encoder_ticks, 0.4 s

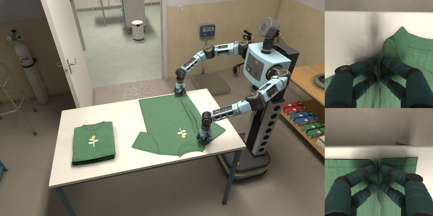R joints 76 37 -104 56 93 -65 -160, 571 -314 15, 0 0 -100, -100 1 0, 4, tips 18 -12 129, 19 8 128, -19 9 128, -19 -9 128. L joints 81 30 -115 54 -79 61 22, 579 274 15, 0 1 -100, 100 -1 0, 5, tips 18 12 130, 19 -9 129, -19 -10 129, -19 10 129. Torso joints 736. Base. Camera 1096 1280 1215, -17 -76 -63, -97 24 -2
2916,2469,864,2682,3109,1308,229,4,18,-12,129,19,8,128,-19,9,128,-19,-9,128,2975,2391,736,2664,1154,2748,2299,5,18,12,130,19,-9,129,-19,-10,129,-19,10,129,736,0,0,2048

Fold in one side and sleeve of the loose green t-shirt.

2929,2483,865,2707,3106,1297,240,0,18,8,119,19,-20,110,-19,-21,110,-19,20,110,2989,2403,735,2686,1152,2756,2308,0,18,-10,119,19,20,110,-19,20,110,-19,-21,110,736,0,0,2048
